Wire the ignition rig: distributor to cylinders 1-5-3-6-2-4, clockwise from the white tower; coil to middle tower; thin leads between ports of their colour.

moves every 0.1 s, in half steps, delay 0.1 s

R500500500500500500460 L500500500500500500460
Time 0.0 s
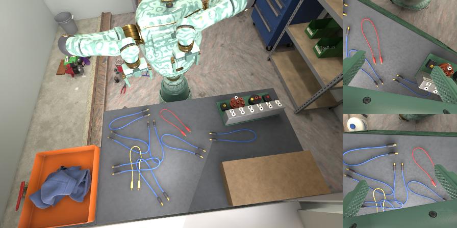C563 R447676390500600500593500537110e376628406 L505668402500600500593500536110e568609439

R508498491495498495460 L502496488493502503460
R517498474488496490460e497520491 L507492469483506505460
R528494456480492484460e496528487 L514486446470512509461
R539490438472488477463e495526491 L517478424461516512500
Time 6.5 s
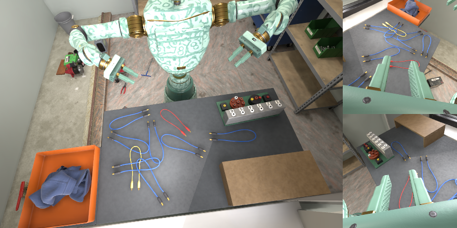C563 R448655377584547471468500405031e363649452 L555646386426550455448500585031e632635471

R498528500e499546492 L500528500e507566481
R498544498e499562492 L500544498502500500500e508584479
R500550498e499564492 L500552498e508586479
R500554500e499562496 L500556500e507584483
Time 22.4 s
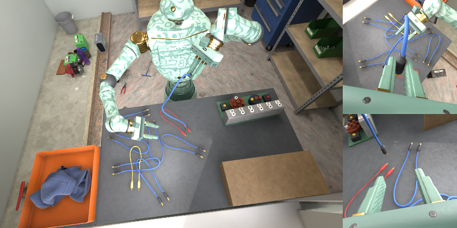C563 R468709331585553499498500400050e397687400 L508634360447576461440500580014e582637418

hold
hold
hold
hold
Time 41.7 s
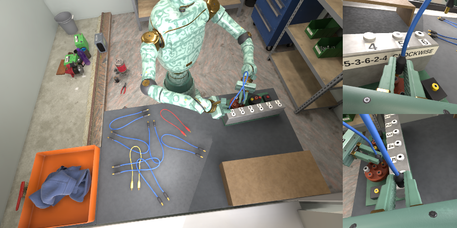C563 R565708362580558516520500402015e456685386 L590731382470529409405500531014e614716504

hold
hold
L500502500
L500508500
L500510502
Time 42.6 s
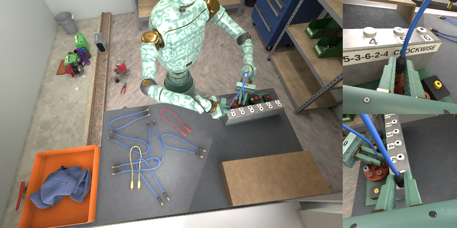C563 R565708362580558516520500402015e456685386 L590734382470529409405500531014e613717504

L500510500
L500514500502500500500
L500518500
L500522500504500499500
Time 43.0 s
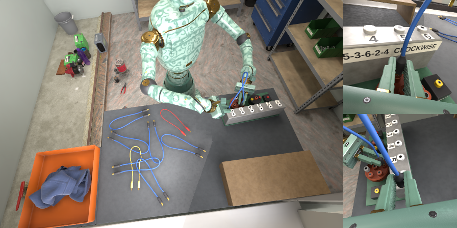C563 R565708362580558516520500402015e456685386 L590735382470528409405500531014e612718504

L500522500506500499500
L500524502508500499500
L500530502
L500534502508500499500
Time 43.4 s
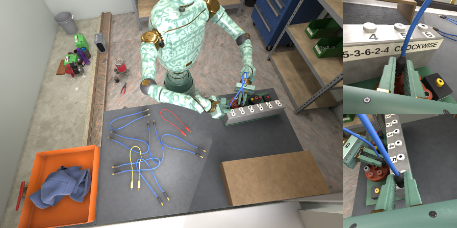C563 R565708362580558516520500402015e456685386 L590735382470529409405500531014e612718504

L500538502511500498500
L500542502513502498500
L500546502
L500548502514500498500
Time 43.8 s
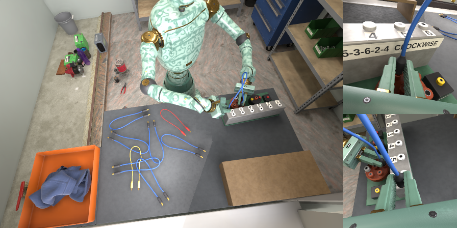C563 R564708362580558516520500402015e456685386 L590736382470529409405501532014e612718504

L500548502
L500552502514500498500
R503504496 L503502496500500500500
hold
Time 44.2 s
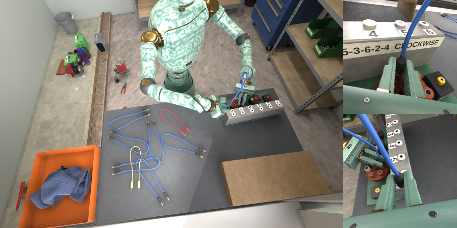C563 R564708362580558516520500402015e456685386 L590737382470529409405501531014e612719504

hold
hold
hold
R500500498
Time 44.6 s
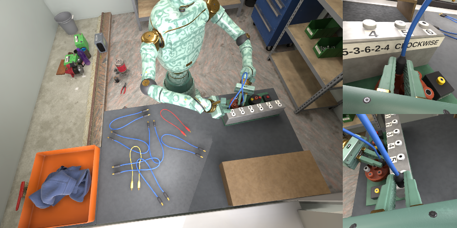C563 R565708362580558516520500402015e456685386 L590737382470530409405500532014e612719504

hold
L503498496
L503496496498498500500
hold
hold
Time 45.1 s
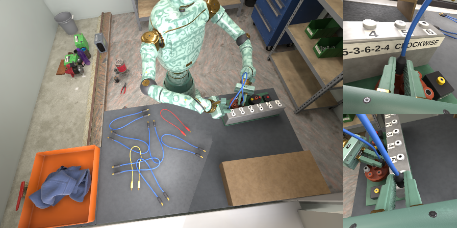C563 R565708362580558516520500402015e456685386 L590737382470530409405500532014e612719504

hold
L500498500500500500500
hold
hold
hold
L500498502
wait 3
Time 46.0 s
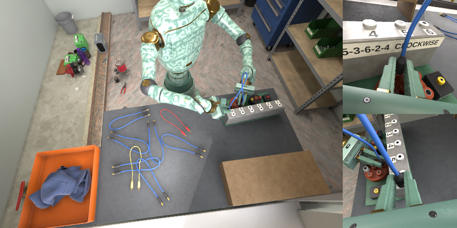C563 R565708362580558516520500402015e456685386 L590737382470530409405500532014e612718504

L500498502500500500510
L500498502500500500508
hold
hold
L499500504
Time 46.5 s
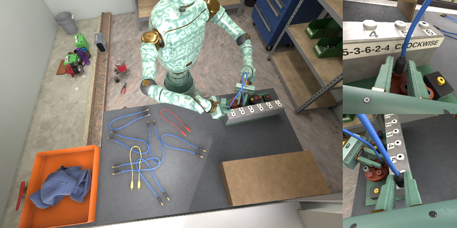C563 R565708362580558516520500402015e456685386 L590737382470530409405500532022e612718504

R502502502 L505496515498500500500
R510506504 L513488531
R531518507 L516472545
R547530510 L515458551
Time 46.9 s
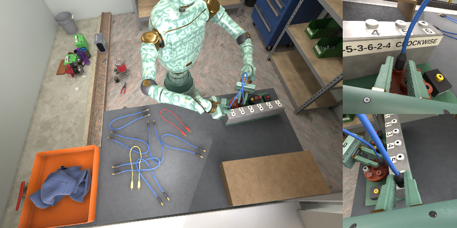C563 R566709362580558517520501402015e457685386 L591736385470529409405501532022e614718508

R547532512 L512448537
R537526508 L505446517
R523518506 L499454506
R511510504 L497468504500500502500
